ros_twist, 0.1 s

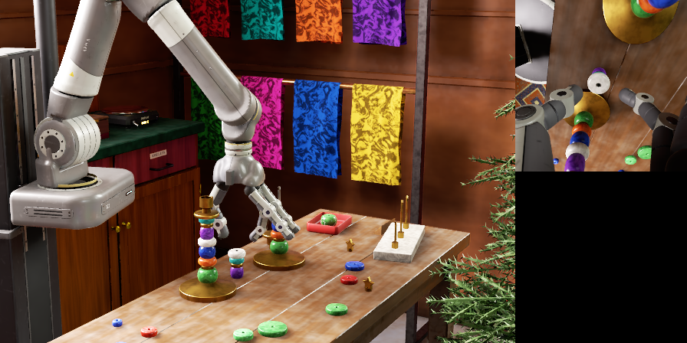R 469 -7 110, 0 1 -100, 100 -8 0, 49, tips 0 -37 176, 30 120 161, 0 35 178, -30 124 157. Camera 934 -1740 669, -23 95 -23, 97 24 0

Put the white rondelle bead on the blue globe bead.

twist: {linear: {x: -0.005, y: -0.007, z: -0.041}, angular: {x: -0.06, y: 0.01, z: -0.07}}
gripper: {position: 0.050}
thumb: {thumb_x: 0.000, thumb_y: 0.000, thumb_z: 0.000}
index: {index_x: 0.000, index_y: 0.000, index_z: 0.000}
middle: {middle_x: 0.000, middle_y: 0.000, middle_z: 0.000}
ring: {ring_x: 0.000, ring_y: 0.000, ring_z: 0.000}
